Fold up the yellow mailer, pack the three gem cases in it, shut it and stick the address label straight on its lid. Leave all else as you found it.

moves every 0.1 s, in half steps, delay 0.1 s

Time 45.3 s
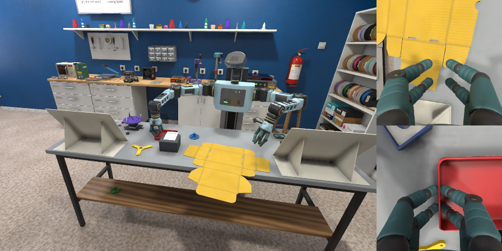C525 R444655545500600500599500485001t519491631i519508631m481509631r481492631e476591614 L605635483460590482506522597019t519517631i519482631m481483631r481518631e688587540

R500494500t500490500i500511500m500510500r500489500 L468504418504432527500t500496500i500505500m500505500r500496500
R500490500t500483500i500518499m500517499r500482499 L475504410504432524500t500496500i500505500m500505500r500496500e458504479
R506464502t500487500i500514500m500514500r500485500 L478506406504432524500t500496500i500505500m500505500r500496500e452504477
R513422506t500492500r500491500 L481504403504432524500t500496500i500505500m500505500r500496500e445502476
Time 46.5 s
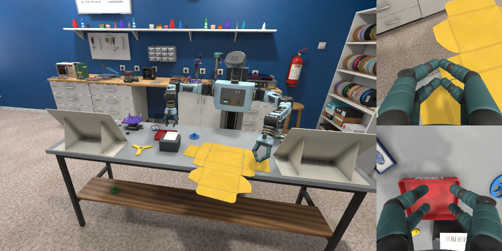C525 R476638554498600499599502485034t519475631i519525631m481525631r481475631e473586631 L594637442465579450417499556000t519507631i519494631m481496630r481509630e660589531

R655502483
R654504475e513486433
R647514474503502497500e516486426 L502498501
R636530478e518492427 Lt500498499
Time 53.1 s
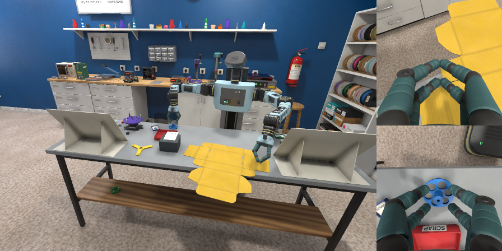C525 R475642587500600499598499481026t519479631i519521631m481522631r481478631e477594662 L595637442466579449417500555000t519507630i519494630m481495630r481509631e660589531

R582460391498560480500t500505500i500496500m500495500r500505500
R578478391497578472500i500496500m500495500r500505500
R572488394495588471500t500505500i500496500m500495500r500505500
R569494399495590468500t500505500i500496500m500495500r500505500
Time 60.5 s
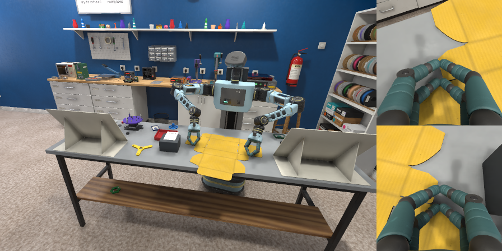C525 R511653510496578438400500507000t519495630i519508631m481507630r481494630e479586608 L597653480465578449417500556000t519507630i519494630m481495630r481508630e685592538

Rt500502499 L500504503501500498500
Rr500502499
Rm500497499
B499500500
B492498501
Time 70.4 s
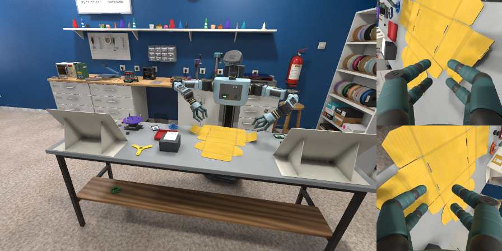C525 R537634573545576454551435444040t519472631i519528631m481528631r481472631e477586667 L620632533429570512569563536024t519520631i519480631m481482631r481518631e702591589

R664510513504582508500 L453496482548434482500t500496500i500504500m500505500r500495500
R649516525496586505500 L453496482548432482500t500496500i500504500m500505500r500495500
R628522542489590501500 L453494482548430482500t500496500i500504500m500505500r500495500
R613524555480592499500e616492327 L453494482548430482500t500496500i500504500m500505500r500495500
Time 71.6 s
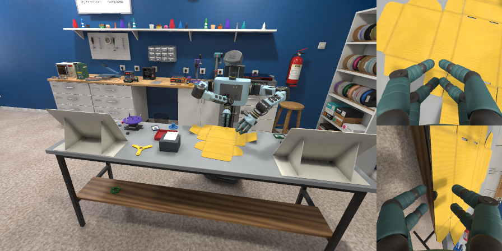C525 R580655591478567429480426436040t519472631i519528631m481528631r481472631e523591612 L584638524443582503504499600005t519506631i519485631m481493632r481507632e671584574

L403542506t500486492i500525488m500527484r500473484
L444524506t500480488i500531481m500534475r500466475
Lt500485491i500524485m500531478r500469478
Lt500491495i500515492m500522486r500478486
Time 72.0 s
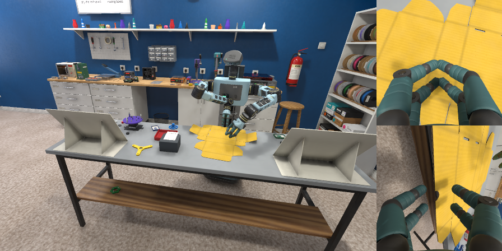C525 R579655591478567429480426436040t519472631i519528631m481528631r481472631e523591612 L572644524443582502504500600000t519502628i519492629m481495631r481505631e661587573

Lt500498499i500505497m500512493r500488493
Lt500504501i500497500m500503497r500496497
R498502499 L500512500t500504501i500497500r500497497
R498510490 L500536500i500497501
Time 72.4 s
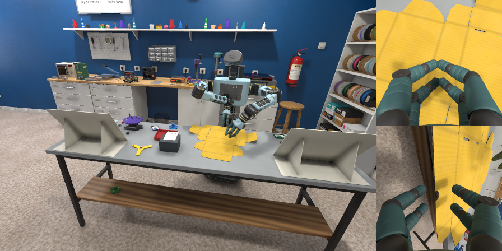C525 R580655591478567429480426436040t519472631i519528631m481528631r481472631e522591612 L572644524443582502504500600000t519505629i519490629m481494631r481506631e661587573

R493514479 L500554500t500498499i500503499m500508496r500492496e490526500
R489512468 L500554503t500489494i500516492m500520488r500480488e487524497
R489504466 L500540503t500500502i500499502m500498501r500502501
R491496472 L500526503i500498503
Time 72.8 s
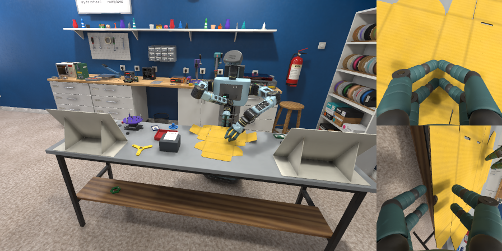C525 R578657586478567429480426436040t519472631i519528631m481528631r481472631e521591613 L572652524443582502504500600000t519504628i519492628m481494630r481506630e660591573

R494488482 L500516503i500497503m500497501
R496478489 L500518503t500500501i500501501
R496470492 L500520503i500503500
R496462489 Lt500499500i500504500m500495501r500505501
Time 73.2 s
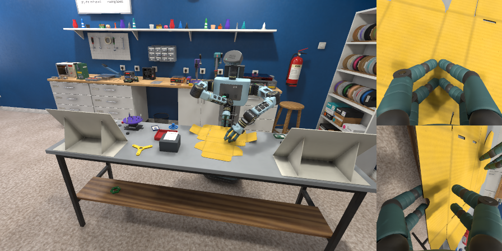C525 R578654584479567429480426436040t519472631i519528631m481528631r481471631e519589613 L572653524442582501503501600000t519506631i519490631m481493630r481506630e660591573

R496454486e487470507 Li500504500m500493501r500507501
R496440486e490462510 Li500504500m500492501r500508501
R495424483r500501500 Lt500492496i500510495m500502497r500498497
R493408477 Lt500484491i500522487m500514491r500486491
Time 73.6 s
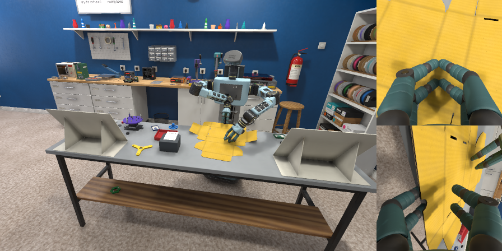C525 R577645582479567429480426436041t519471631i519528631m481528631r481471631e517584615 L571653524442582501503501600000t519506631i519493631m481493628r481506628e659591572

R489396466t500501500 Lt500488493i500516490m500510495r500490495
R487390456 Lt500496498i500505497m500500501r500500501
R483392445r500502500e476448527 Lt500499499i500502499m500496503r500504503
R480396432t500502500e480454525 Li500502499r500505503
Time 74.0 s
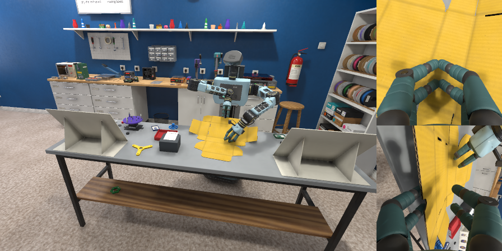C525 R575628575479568429480426435041t519471631i519528631m481528631r481471631e512577619 L571653524442582501503501600000t519504630i519492630m481494626r481505626e659592573

R478404426 Lm500495503
R476416422
R475430423r500502500
R478444428t500502500 Lr500505503
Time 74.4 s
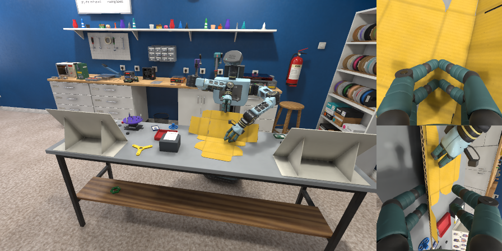C525 R571614563478568430480426435040t519472631i519528631m481528631r481471631e510571622 L571653524443582501503501600000t519505630i519492631m481494627r481506626e659591573

R480458438r500502500
R485472452 Lm500494503r500506503
R490484471
R499496494
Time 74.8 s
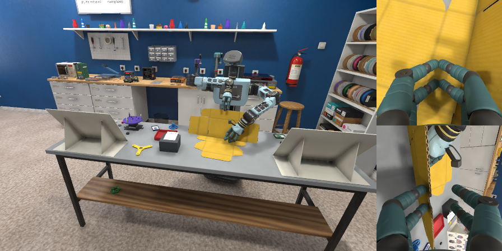C525 R568608554478568430480426435040t519472631i519528631m481528631r481472631e510571622 L571653524443582501503501600000t519505630i519492631m481493627r481506627e659591573

R508514525r500502499e502496501
R521538560
R528562587 Lr500506503
R532584598
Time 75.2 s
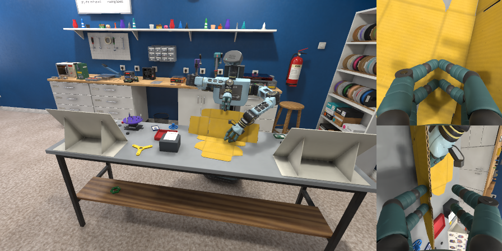C525 R571612562479567429480426436039t519473631i519528631m481528631r481473631e509571622 L571653524443582501503501600000t519505630i519492631m481493627r481506627e659591573

R530600596t500500499 L502508501m500494503r500507503
R528610587t500499500r500499500e526536474 L502496501
R524612573 L502478504510492498500
R517604555 L504452508524470496500m500494502
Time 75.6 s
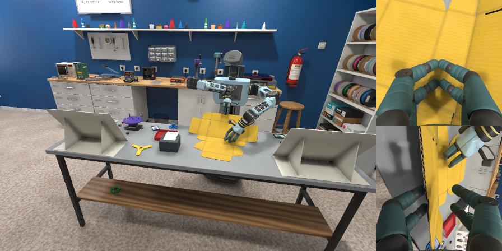C525 R575629576478567429480425436040t519472631i519528631m481528631r481473631e513577618 L572653524443582502503499600000t519505630i519492631m481490628r481509628e659591573

R513596541 L505432517539450493500m500498501r500501501
R509588533 L509428528549436490500m500501500r500498500
R507580523500500500500r500499501e523538485 L512446536554430487500m500503500r500496500e506450505
R503568515 L515470545557428487500m500504500e511456506
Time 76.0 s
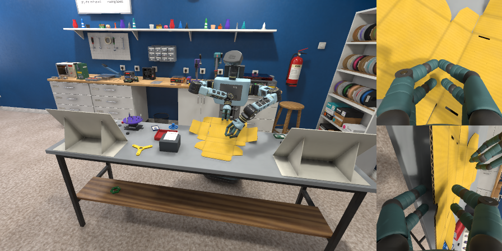C525 R577645581478567429480426436040t519472631i519528631m481528631r481473631e517584615 L573643528446584505471476593000t519505630i519492631m481489629r481510629e661583573

R502550510 L519490553557428487500r500497500e515460507
R501530506 L521502560557428487500t500501501i500500501m500497502r500503502
L521508563557428487500i500502501m500499502r500501502
L521512563557428487500m500500502r500500502e529492505
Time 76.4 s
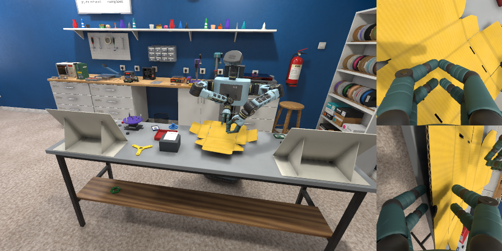C525 R577651582478567429480425436040t519472631i519528631m481528631r481472631e518587614 L576642536449585510436454562000t519506631i519491631m481489630r481510630e665577575

L521522560551436487500i500503500m500502501r500498501e530504504
L519540553538454492500m500504500r500496500e523512500
L515548543523472493500t500499500m500505500r500496500e516516500
L507536526t500492496i500512494m500511495r500489495e506510499
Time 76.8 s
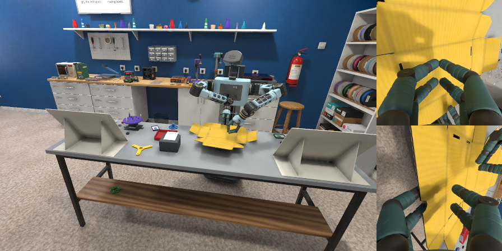C525 R577651582478567429480426436040t519472631i519528631m481528631r481472631e518587614 L579647545449585515420447528000t519507632i519493632m481492631r481507631e670578575

Lt500484491i500525485m500522487r500478487
L501504506t500480488i500529481m500527482r500473482
Lt500488494i500520489m500517490r500483490
Lt500495498i500509495m500506496r500493496
Rt500505500i500495500m500496500r500506500 L500500503t500499500i500504498m500500499r500499499
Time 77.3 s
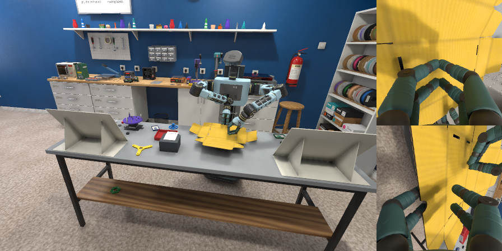C525 R577651582478567429480426436040t519472631i519528631m481528631r481472631e518587614 L580650547450585516419447525000t519505630i519494631m481494630r481505630e670578575

Rm500495500 L499512502t500499499i500503498
Rt500505500i500495500 L500524503t500499499r500499499
Rt500504500i500495500m500495500r500504500 L500532503
Rt500503499i500496499m500496499r500505498 L500532503
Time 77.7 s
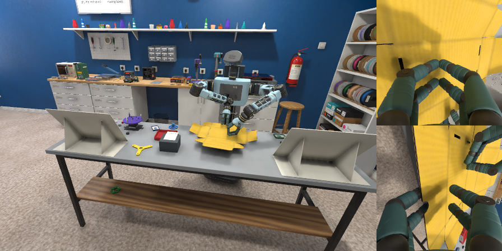C525 R577651582478567429480426436029t519478631i519523631m481523631r481477631e518587614 L580653547450585516419447525000t519506631i519493631m481493630r481506630e670580575

Rt500508498i500488497m500488497r500513496 L500528503
Rt500510496i500485495m500486495r500516494 L499526502
R499504504t500509497i500488496m500489496r500513496 L499526502500500500500t500498499
R497508507503500500500t500505499i500495499m500495499r500509498 L497526503t500498499
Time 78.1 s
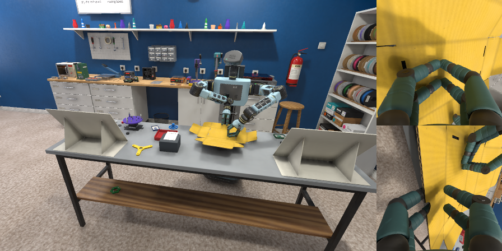C525 R577652582478567429480425436009t519485629i519510627m481511627r481486629e518587614 L580655547449585516419447525000t519508631i519496629m481498627r481510631e669582574

R496512512t500501501i500501502m500501502r500504500 L497526503i500500501
R494510513504502498500t500499501i500505502m500505502r500501500 L495524503i500498501m500495503
R493490505507502498500t500499501i500506502m500506502r500500501 L495522503t500496498
R492466494511500496500t500499501i500506502m500506502r500499500 Lt500496498m500494503
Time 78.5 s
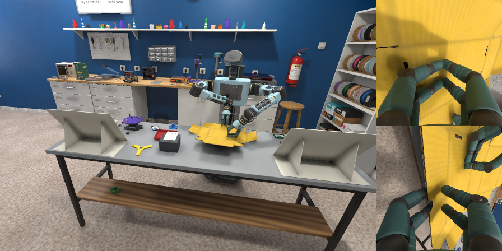C525 R577653584478568430480427435013t519484630i519513629m481513629r481484631e518589614 L580656547449585515419447525000t519510631i519499627m481500626r481511632e669582574

R491448480514500496500 Li500496502
R488442470514500496500t500500499i500503501m500503501r500501499 Lt500496499r500495498
R484446456512500494500t500501499i500503501m500503501e474468520 Lt500496499m500492504
R483454448511500496500r500503499 Lt500497499i500495503
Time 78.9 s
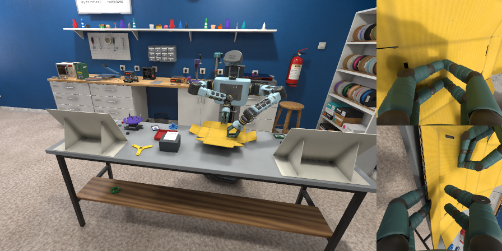C525 R575645580480574436478433429022t519479631i519517630m481517630r481479632e513584617 L580656546449585515419447525000t519511631i519499626m481501625r481511632e669583574

R480464442508500496500
R478474438
R479490437r500504499
R479506437i500501500m500501500 Li500494503
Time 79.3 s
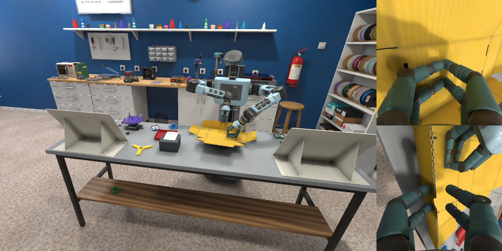C525 R572641571481577439477436427024t519478632i519518631m481519631r481479632e510582619 L580657546449585515419447525000t519511631i519500626m481500625r481511632e669583574

R481524441r500503499 Lr500495498
R482536449e503514497
R486534463t500501500i500501500r500499500 Lt500497499m500492504
R491522482i500502500m500501500r500498500
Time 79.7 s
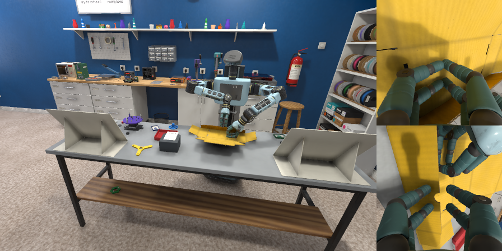C525 R570645562481577439477436427023t519480631i519519631m481520631r481482631e510584619 L580657546449585515419447525000t519511631i519500625m481500625r481511632e669583574

R502494517
R511476547i500501500 Lr500496498
R519476579
R517490601497502503500 Lt500498499i500493504m500492504
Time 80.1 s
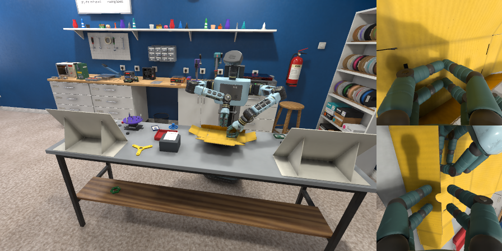C525 R571642568482577438477436427024t519480631i519521631m481520631r481480631e509583619 L580657546449585515419447525000t519511631i519500625m481500625r481511631e669583574

R485506596496502502500t500499500e482494513
R443512580
R409510563499500502500
R396506550
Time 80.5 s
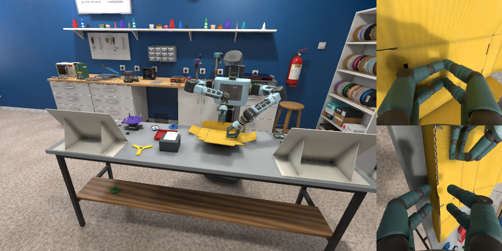C525 R565643581481575437477434428025t519479631i519521631m481520631r481480631e502582624 L580657546449585515419447525000t519511631i519500625m481500625r481511631e669583574

R418504534
hold
R482502509
Lm500492504
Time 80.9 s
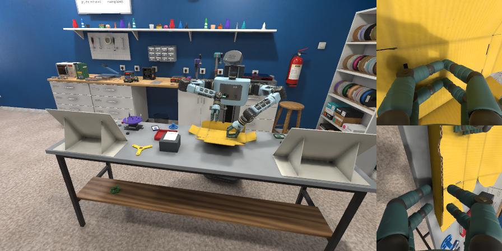C525 R555643586481575437478434428025t519479631i519521631m481520631r481480631e493582633 L580657546449585515419447525000t519511631i519500625m481500625r481511631e669583574

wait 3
Lm500491504
R498500499
hold
hold
R498502499
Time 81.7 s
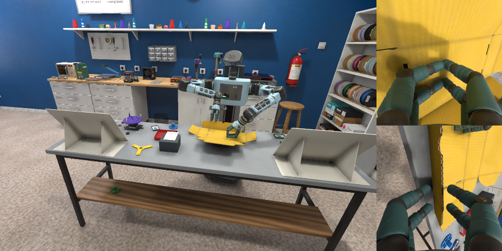C525 R555643585480575437478434428025t519479631i519521631m481520631r481480631e493582633 L580657546449585515419447525000t519511631i519500625m481500625r481511631e669583574

hold
hold
R500500500
hold
hold
Lr500497499
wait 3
R473506502511500496500e478492531
R445512502523498493500
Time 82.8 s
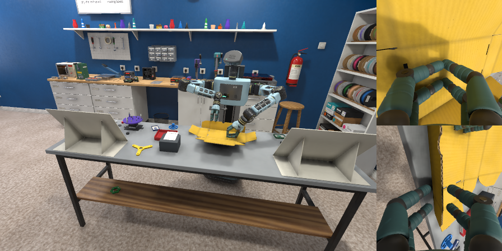C525 R554644585481576438478435427025t519479631i519521631m481520631r481480631e492582634 L580657546449585515419447525000t519511631i519500625m481500625r481511631e669583574

R422518501534496489500 Li500493504
R415520504537496489500
R415520504538494487500
R419518499536492488500
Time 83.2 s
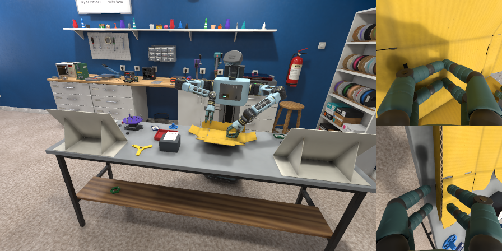C525 R541647586486588454476452416025t519479631i519521631m481520631r481480631e483583648 L580657546449585515419447525000t519511631i519499625m481500625r481511631e669583574

R432508479526482493500
R450496460514470496500 Lr500496498
R470490448504458501500e497496507
R484490446500452500500e501494498 Lm500492504
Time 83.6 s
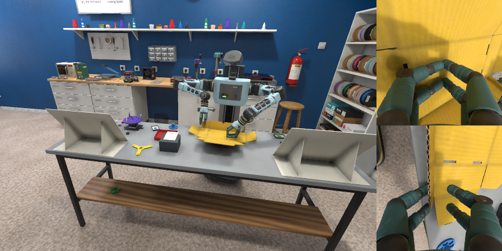C525 R532648581496593463487463408026t519479631i519521631m481520631r481480631e481584654 L580657546449585515419447525000t519511631i519499625m481500625r481511631e669583574

R494492447499450502500t500501500
R501494447499452502500
R510494449499452502500
R519494451498452499500t500503499
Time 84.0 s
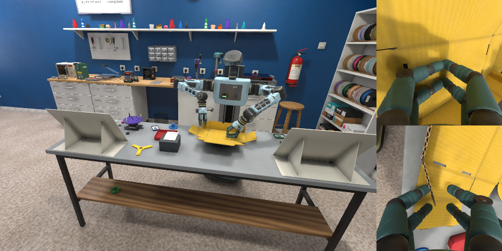C525 R532647573505593463514463408027t519478632i519521631m481520631r481480631e482583651 L580657546449585515419447525000t519511631i519499625m481500624r481511631e669583574

R528494456498450499500
R534496461498450499500 Lr500497499
R540496466498450499500
R547496471500452500500
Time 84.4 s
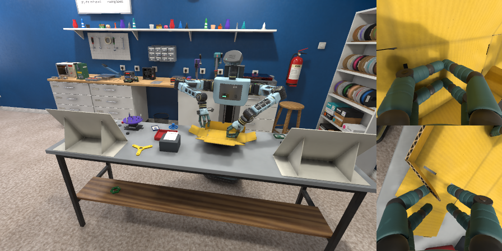C525 R537646566516593466539463416025t519479631i519521631m481520631r481480631e484584646 L580657546449585515419447525000t519511631i519499625m481500624r481511631e669583574

R549498478500452500500t500503500e523502459
R551498482500452500500e522500464
R552502490498452499500e521500468
R552504496498452499500
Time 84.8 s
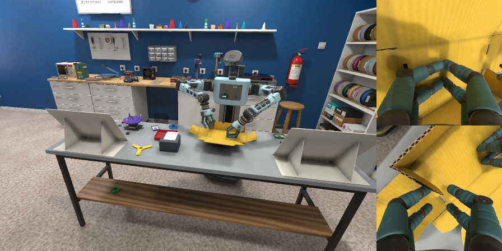C525 R545646563524593472560463429024t519481631i519521631m481520631r481480631e488584640 L580657546449585515419447525000t519511631i519500625m481500624r481511631e669583574

R554506503498450499500
R552510509500450500500
R550512514500450500500t499500500
R548514520500452500500t499499500
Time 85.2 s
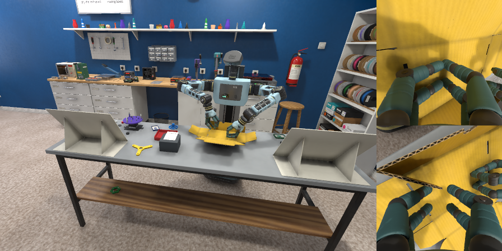C525 R554647564531593480578463449023t519481631i519521631m481520631r481480631e491585635 L580657546449585515419447525000t519511631i519500625m481500624r481511631e669583574

R544514525498452499500
R540514527498454499500t500499500
R527510521498468499500t501499500
R510502510500486500500
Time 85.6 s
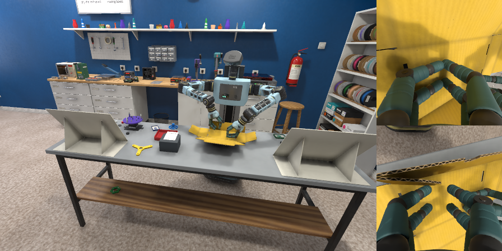C525 R561649568536593488588462471024t518480631i519521631m481520631r481480631e492588633 L580657546449585515419447525000t519511631i519500625m481500624r481511631e669583574

R483478496500522500500
R460448489500550500500e484464526
R451416497500564500500
R453396511503562497500
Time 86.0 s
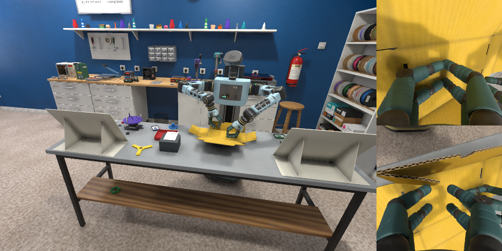C525 R556643567532593481581462455025t519480631i519521631m481520631r481480631e490584636 L580657546449585515419447525000t519511631i519500625m481500624r481511631e669583574

R451404510511558486500
R444426496521558473500
R433460475530560460500
R430484459532558454500
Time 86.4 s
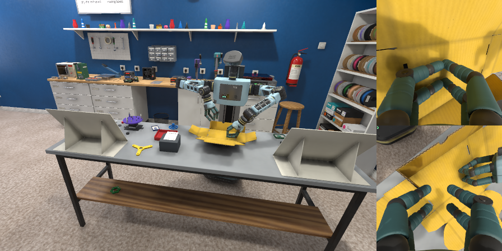C525 R548630567536591478556460428025t519480631i519521631m481520631r481480631e486581643 L580657546449585515419447525000t519511631i519500625m481500624r481511631e669583574

R448498466523542462500
hold
hold
R498500499
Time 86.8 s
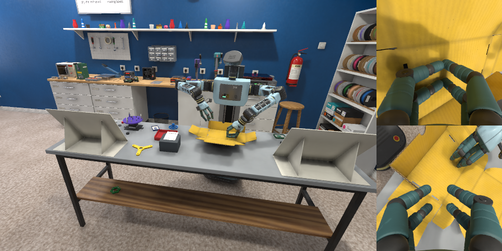C525 R541629562547586480535461415025t519480631i519521631m481520631r481480631e485584644 L580657546449585515419447525000t519511631i519500625m481500624r481511631e669583574

hold
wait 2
R477502484511520483500e501504496
R452504467523538465500e500518497
R431506452533556449500e501530493
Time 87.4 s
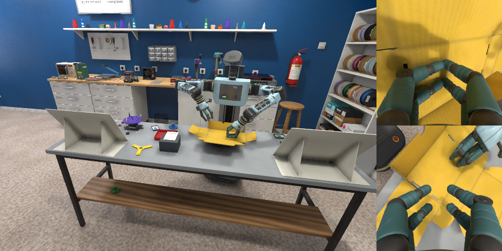C525 R540629561549585480530462412025t519480631i519521631m481520631r481480631e485585644 L580657546449585515419447525000t519511631i519500625m481500624r481511631e669583574

R425508447535560444500e503536490
R425508447535562444500e506538487
R427510447534562442500e508538481
R432522448534562442500
